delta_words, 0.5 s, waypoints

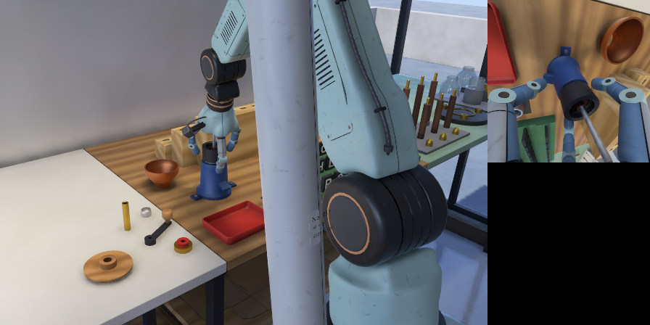R -57 438 993, -8 95 31, -25 -32 91, 79, tips 0 -47 146, 41 24 147, -41 24 147. Base. Camera 552, 1 42 91, 100 -3 0

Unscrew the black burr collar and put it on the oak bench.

R left 16 away 3 cw 43 close 1t500500500i500500500m500500500
